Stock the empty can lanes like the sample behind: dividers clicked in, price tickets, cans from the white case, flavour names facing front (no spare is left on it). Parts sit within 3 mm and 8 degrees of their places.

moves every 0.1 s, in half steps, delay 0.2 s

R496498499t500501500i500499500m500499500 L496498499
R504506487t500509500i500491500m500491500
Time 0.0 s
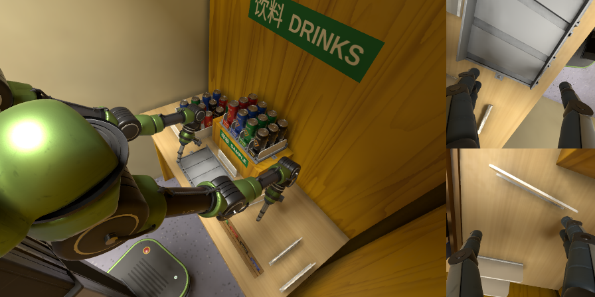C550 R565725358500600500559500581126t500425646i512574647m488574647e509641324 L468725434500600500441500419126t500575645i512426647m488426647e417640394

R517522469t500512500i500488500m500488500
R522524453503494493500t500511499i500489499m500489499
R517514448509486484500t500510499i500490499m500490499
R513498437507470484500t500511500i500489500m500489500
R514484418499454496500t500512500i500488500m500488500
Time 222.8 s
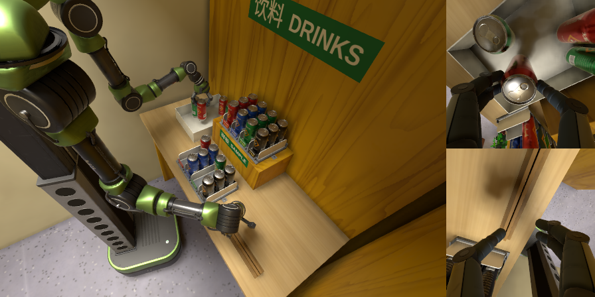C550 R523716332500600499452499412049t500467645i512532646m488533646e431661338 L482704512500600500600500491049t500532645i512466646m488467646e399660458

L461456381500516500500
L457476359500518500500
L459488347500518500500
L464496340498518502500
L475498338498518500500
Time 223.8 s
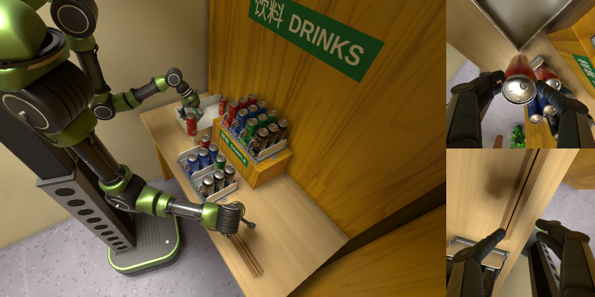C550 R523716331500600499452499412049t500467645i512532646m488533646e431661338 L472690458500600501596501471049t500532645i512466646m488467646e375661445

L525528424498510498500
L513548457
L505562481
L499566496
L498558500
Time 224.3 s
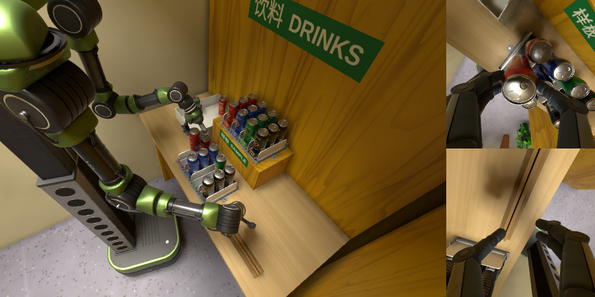C550 R523716331500600499452499412049t500467645i512532646m488533646e431661338 L478695437500600500593501463049t500532645i512466646m488467646e378662447

L498536500
L498516500
hold
hold
hold
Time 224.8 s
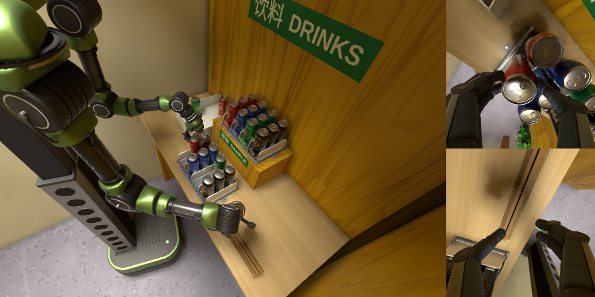C550 R523716331500600499452499412049t500467645i512532646m488533646e431661338 L478706436500600500593500463049t500532645i512466646m488467646e376661447

L500506502
L503514504
L503526504
L500532502
L498530500
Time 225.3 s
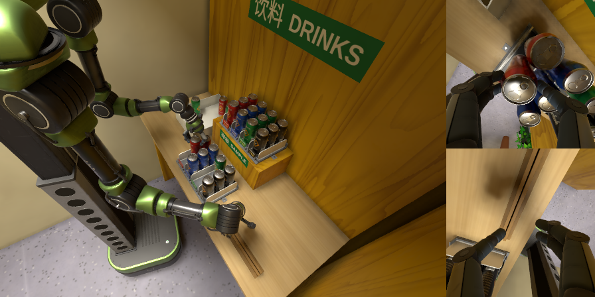C550 R523716331500600499452499412049t500467645i512532646m488533646e431661338 L478708436500600500593500463049t500532645i512466646m488467646e376661447

L496526501
L498514500
hold
hold
hold
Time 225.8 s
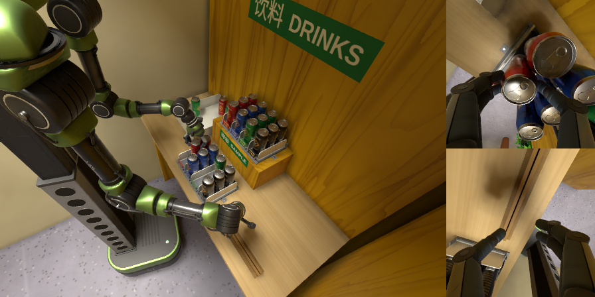C550 R523716331500600499452499412049t500467645i512532646m488533646e431661338 L479714437500600500593500463049t500532645i512466646m488467646e376661447

L498502500t500490498i500510499m500509499
L498504500t500499500i500501500m500501500
L496502501t500501500i500498500m500498500
L496496501t500502500i500497500m500497500
L496478501t500503500i500496500m500496500
L498456500t500509500i500493500m500493500
L497442507500498500500t500512500i500493500m500492500
L497440517t500508500
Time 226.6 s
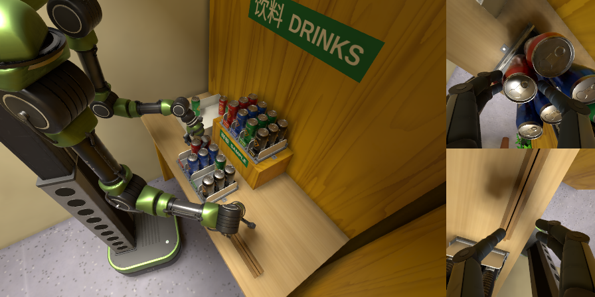C550 R523716331500600499452499412049t500467645i512532646m488533646e431661338 L479712437500600500593500463057t500537645i512462647m488463646e376661447

L495448541500496500500
L491460567500494500500
L489472599500486500500
L487482624500476500500
L487490643502472500500
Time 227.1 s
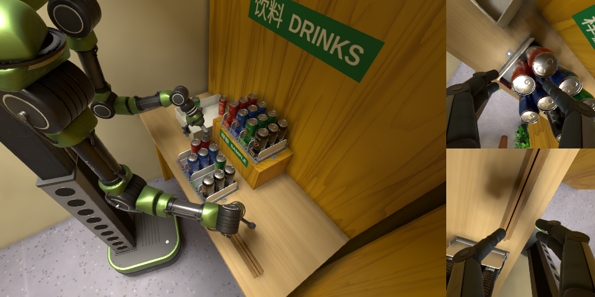C550 R523716331500600499452499412049t500467645i512532646m488533646e431661338 L478701444500600500594500465073t500546645i512456647m488456646e377661447

L486494651502474500500
L485498655502476500500
L485498655502478502500
L485500657502478502500
L485500655502478500500
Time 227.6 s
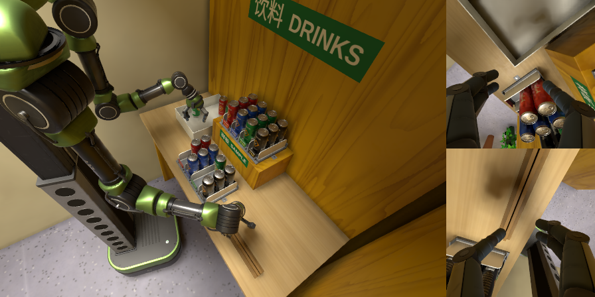C550 R523716331500600499452499412049t500467645i512532646m488533646e431661338 L476699475500600499599500483073t500546645i512456647m488456646e379662445

L485500657502476500500
L484500653502474500500
L487500646502474500500
L487504634502474500500
L490506616502480502500
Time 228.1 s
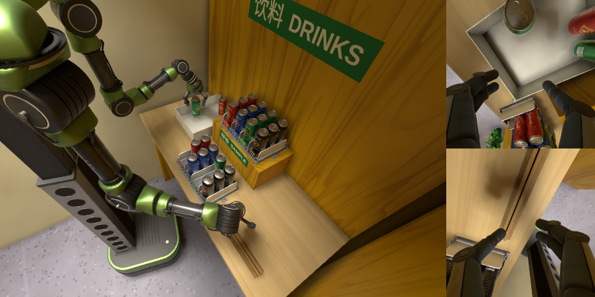C550 R523716331500600499452499412049t500467645i512532646m488533646e431661338 L473700508500600500600500500073t500546645i512456647m488456646e390662451

L490510593
L493518564
L495526540500498500500
L497522517
hold
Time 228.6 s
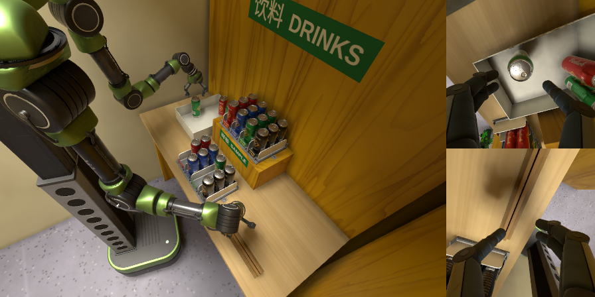C550 R523716331500600499452499412049t500467645i512532646m488533646e431661338 L471702529499600500599501511073t500546645i512456647m488456646e398660462

hold
hold
hold
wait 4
L498518498t500494500i500505500m500505500
L497536496502500498500
